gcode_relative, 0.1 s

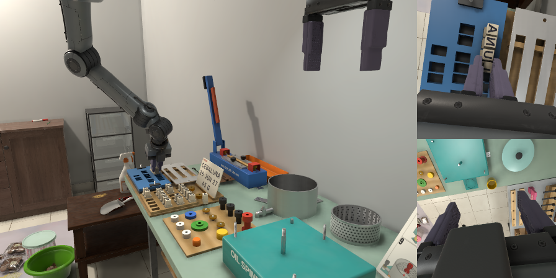R 339 -412 460, 0 0 -100, 0 -100 0, 94. L 277 425 59, 0 50 -87, 100 0 0, 16. Base. Camera -26 -740 455, 41 88 -23, 90 -43 -2

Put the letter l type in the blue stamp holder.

T2 G91 G1 X0.0 Y0.0 Z0.0 A0.0 B0.0 C0.0 S26.9
